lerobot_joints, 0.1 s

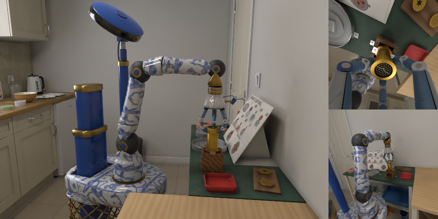R joints -9 5 4 88 0 87 90, 441 86 176, -1 0 -100, 23 -97 0, 50, tips 0 -31 145, 29 16 145, -31 17 146. Torso joints 368. Base. Camera 716 -934 468, -44 88 -20, 89 45 0
{"j1.pos": -9.0, "j2.pos": 5.3, "j3.pos": 4.1, "j4.pos": 88.1, "j5.pos": -0.5, "j6.pos": 87.2, "j7.pos": 89.8, "grip.pos": 35, "thumb_x.pos": 0.0, "thumb_y.pos": -31.5, "thumb_z.pos": 145.1, "index_x.pos": 28.6, "index_y.pos": 15.5, "index_z.pos": 145.4, "middle_x.pos": -30.9, "middle_y.pos": 16.7, "middle_z.pos": 145.7, "t1.pos": 368.2, "forward.pos": 0.0, "left.pos": 0.0, "turn_left.pos": 0.0}

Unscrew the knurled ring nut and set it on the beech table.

{"j1.pos": -7.9, "j2.pos": 5.1, "j3.pos": 5.4, "j4.pos": 88.2, "j5.pos": -0.9, "j6.pos": 87.1, "j7.pos": 62.1, "grip.pos": 25, "thumb_x.pos": 0.0, "thumb_y.pos": -5.2, "thumb_z.pos": 133.3, "index_x.pos": -6.7, "index_y.pos": -3.7, "index_z.pos": 124.7, "middle_x.pos": 5.7, "middle_y.pos": -3.3, "middle_z.pos": 124.9, "t1.pos": 368.3, "forward.pos": -0.1, "left.pos": 0.0, "turn_left.pos": 0.0}
